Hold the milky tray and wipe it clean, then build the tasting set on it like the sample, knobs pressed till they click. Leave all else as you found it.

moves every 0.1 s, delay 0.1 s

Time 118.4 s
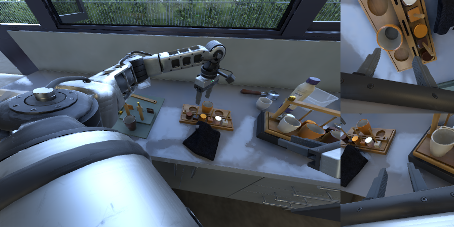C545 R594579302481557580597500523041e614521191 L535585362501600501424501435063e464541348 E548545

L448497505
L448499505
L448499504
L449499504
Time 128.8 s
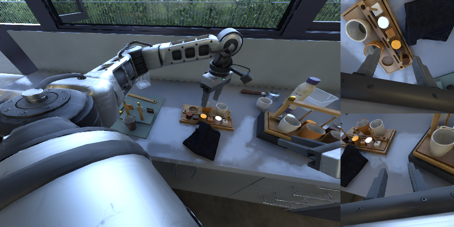C545 R594579302481557580597500523041e614521191 L537575341500600501418500443063e466535349 E548545

L454501475500504500500
L452501479499504500500
L450501483499505501500
L449501488499505501500
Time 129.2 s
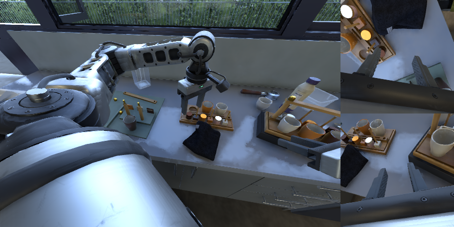C545 R594579302481557580597500523041e614521191 L516575331500600501414501449063e446534347 E548545

L448501493499504501500
L447501497499504501500
L448500502499505500500
L448500505500505501500
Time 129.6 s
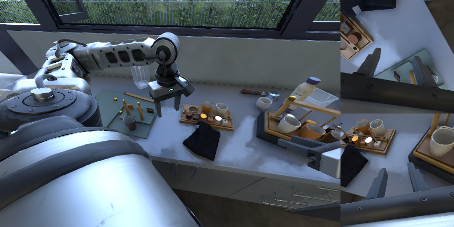C545 R594579302481557580597500523041e614521191 L493575330500600500411500455063e421529335 E548545

L448500506500504501500
L449501507500504501500e455486449
L448503508500504501500
L452508508500504500500
